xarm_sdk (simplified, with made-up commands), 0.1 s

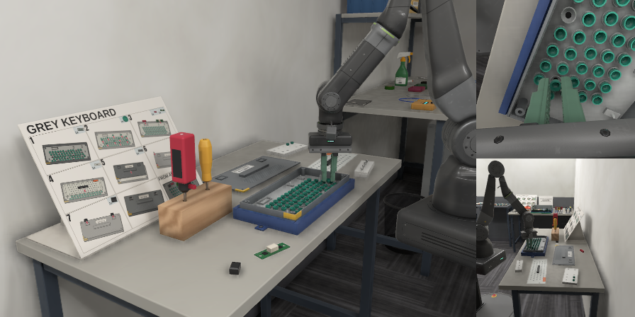R 362 156 48, 0 0 -100, 70 72 0, 12. Base. Camera -374 1085 448, 74 -61 -28, -64 -77 -2
arm.set_servo_cartesian([361.5, 155.6, 48.1, -179.8, 0.1, 135.7])
arm.set_gripper_position(91)
base.move(0.0, 0.0, 0.0)

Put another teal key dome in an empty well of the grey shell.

arm.set_servo_cartesian([361.3, 155.4, 43.7, -179.8, -0.1, 135.6])
arm.set_gripper_position(75)
base.move(-0.1, 0.1, 0.0)
